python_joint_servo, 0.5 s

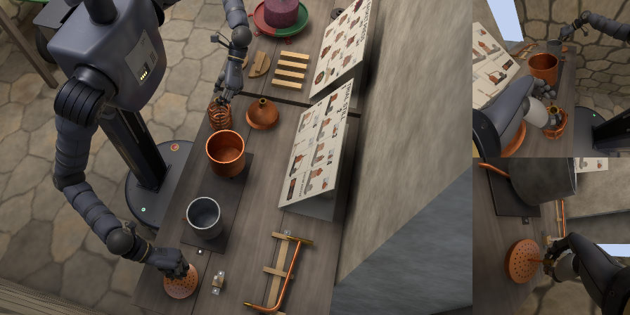R joints -25 20 37 113 52 -58 -77, 374 -493 84, 34 -44 -83, 80 60 0, 11, tips 15 33 124, 24 59 125, 6 58 125, -10 40 60, -21 40 54. L joints 37 71 -67 130 100 -43 -6, 280 126 182, -48 -33 -81, -56 83 0, 41, tips 15 -19 124, 24 -74 125, 6 -75 125, -10 -40 66, -21 -40 59. Torso joints 754. Base. Camera 680 -607 1217, -21 43 -88, 94 34 -6
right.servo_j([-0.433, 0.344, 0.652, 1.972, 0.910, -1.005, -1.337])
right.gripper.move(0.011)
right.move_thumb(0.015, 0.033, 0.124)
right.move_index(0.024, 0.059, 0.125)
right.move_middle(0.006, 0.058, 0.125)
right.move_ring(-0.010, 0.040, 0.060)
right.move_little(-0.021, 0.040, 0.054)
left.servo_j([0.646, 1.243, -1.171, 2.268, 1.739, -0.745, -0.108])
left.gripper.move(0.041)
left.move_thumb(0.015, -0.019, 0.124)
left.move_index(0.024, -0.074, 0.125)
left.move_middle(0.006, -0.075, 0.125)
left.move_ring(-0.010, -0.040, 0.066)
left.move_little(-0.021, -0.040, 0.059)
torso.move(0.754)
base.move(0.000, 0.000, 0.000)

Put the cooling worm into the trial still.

right.servo_j([-0.434, 0.397, 0.711, 2.081, 0.957, -1.127, -1.258])
right.gripper.move(0.000)
right.move_thumb(0.017, 0.049, 0.118)
right.move_index(0.022, 0.049, 0.122)
right.move_middle(0.006, 0.050, 0.122)
right.move_ring(-0.010, 0.042, 0.057)
right.move_little(-0.021, 0.042, 0.051)
left.servo_j([0.646, 1.244, -1.170, 2.270, 1.740, -0.745, -0.107])
